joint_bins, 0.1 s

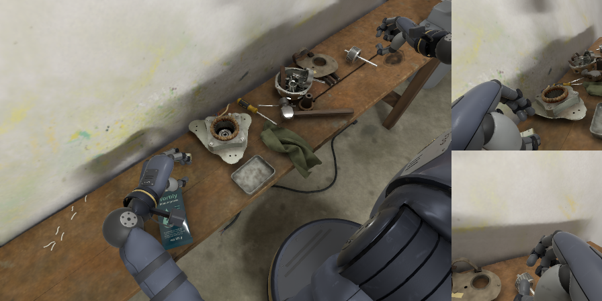R joints 47 100 -89 139 -17 -59 146, 419 -409 171, 59 13 -80, 63 -69 35, 11, tips 18 29 106, 18 65 108, 6 43 74, -10 40 66, -21 39 60. L joints 3 38 7 99 98 -69 -43, 482 264 126, 8 -57 -82, -66 58 -47, 27, tips 15 -26 125, 24 -67 126, 6 -67 126, -10 -41 66, -21 -39 60. Torso joints 625. Base. Camera 137 405 783, 41 -33 -85, -66 -75 -3

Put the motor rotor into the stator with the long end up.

127 124 126 126 134 117 134 28 128 128 128 128 128 128 128 128 128 128 128 128 128 128 128 128 128 128 128 128 128 128 70 128 128 128 128 128 128 128 128 128 128 128 128 128 128 128 128 128 128 128
